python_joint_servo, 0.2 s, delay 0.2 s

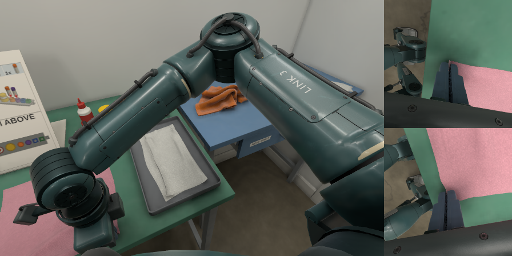R joints 101 2 -108 110 94 -70 17, 300 57 18, 1 0 -100, 100 -1 1, 1. L joints 102 75 -115 136 -98 79 -31, 305 278 16, 0 0 -100, 100 -3 0, 2. Torso joints 300. Base. Head -25 42. Camera 105 -35 435, 67 -31 -67, -42 -91 0
right.servo_j([1.768, 0.028, -1.889, 1.921, 1.649, -1.217, 0.291])
right.gripper.move(0.001)
left.servo_j([1.777, 1.313, -2.004, 2.375, -1.702, 1.375, -0.540])
left.gripper.move(0.002)
torso.move(0.300)
base.move(0.000, 0.000, 0.000)
head.move(-0.437, 0.733)

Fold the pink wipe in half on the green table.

right.servo_j([1.777, 0.033, -1.874, 1.925, 1.669, -1.235, 0.284])
right.gripper.move(0.000)
left.servo_j([1.794, 1.316, -1.986, 2.379, -1.675, 1.399, -0.542])
left.gripper.move(0.000)
